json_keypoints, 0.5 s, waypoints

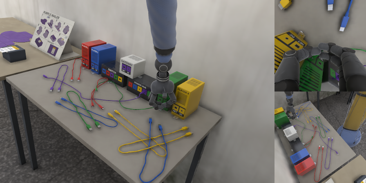R 436 -969 46, 17 -16 -97, 5 99 -15, 0, tips 0 -9 158, 15 3 160, -15 8 160. Base. Camera -518 -733 673, 86 -9 -50, -4 -99 11
{"arm": {"points": [415.3, -950.4, 162.6, 435.0, -978.9, 47.3, 436.1, -959.2, 44.3], "thumb": [0.0, -8.9, 158.2], "index": [15.2, 3.1, 159.6], "middle": [-15.2, 8.3, 160.2]}, "base": [0.0, 0.0, 0.000]}

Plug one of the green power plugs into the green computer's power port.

{"arm": {"points": [413.1, -948.3, 158.7, 442.9, -986.6, 48.5, 444.4, -967.2, 43.9], "thumb": [0.0, -6.6, 156.6], "index": [15.2, 2.0, 159.1], "middle": [-15.2, 3.4, 158.2]}}
